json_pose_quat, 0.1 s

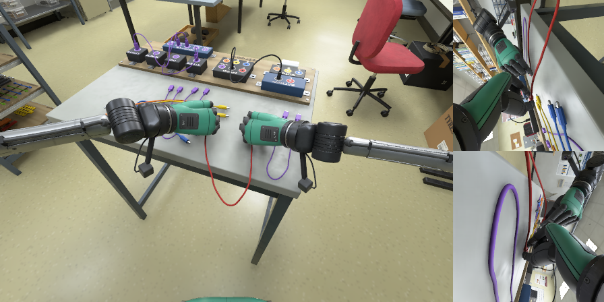R 563 -71 10, 83 6 -55, -4 100 5, 0, tips 13 37 125, 15 60 127, 6 44 75, -10 40 66, -22 39 60. L 564 46 41, 82 -16 -55, 18 98 -3, 0, tips 14 -37 124, 16 -59 126, 7 -45 64, -10 -43 56, -22 -42 52. Base. Head 0 40. Camera 160 0 402, 64 0 -77, 0 -100 0
{"right": {"position": [0.563, -0.071, 0.010], "rotation": [0.475, -0.006, 0.879, 0.033], "gripper": 0.000, "thumb": [0.013, 0.037, 0.125], "index": [0.015, 0.060, 0.127], "middle": [0.006, 0.044, 0.075], "ring": [-0.010, 0.040, 0.066], "little": [-0.022, 0.039, 0.060]}, "left": {"position": [0.564, 0.046, 0.041], "rotation": [0.469, 0.069, 0.879, -0.057], "gripper": 0.000, "thumb": [0.014, -0.037, 0.124], "index": [0.016, -0.059, 0.126], "middle": [0.007, -0.045, 0.064], "ring": [-0.010, -0.043, 0.056], "little": [-0.022, -0.042, 0.052]}, "base": [0.000, 0.000, 0.000], "head": [0.000, 0.697]}

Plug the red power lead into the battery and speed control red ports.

{"right": {"position": [0.565, -0.073, 0.006], "rotation": [0.471, -0.005, 0.881, 0.029], "thumb": [0.016, 0.049, 0.120], "index": [0.018, 0.044, 0.121], "middle": [0.006, 0.044, 0.072], "ring": [-0.010, 0.040, 0.064], "little": [-0.021, 0.040, 0.058]}, "left": {"position": [0.565, 0.046, 0.041], "thumb": [0.015, -0.046, 0.121], "index": [0.017, -0.049, 0.123], "middle": [0.007, -0.044, 0.063], "ring": [-0.010, -0.043, 0.055], "little": [-0.021, -0.041, 0.052]}, "head": [0.003, 0.695]}
